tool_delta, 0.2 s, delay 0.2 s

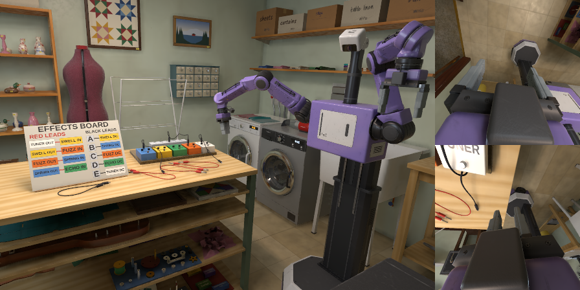R 67 400 1796, 18 97 -15, 63 1 77, 30. L 554 110 868, 0 100 0, -51 0 86, 94. Base. Camera 1413, 1 26 97, 100 -3 0

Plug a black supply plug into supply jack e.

R464506570516449532500 L500501500500500500500 B500500500
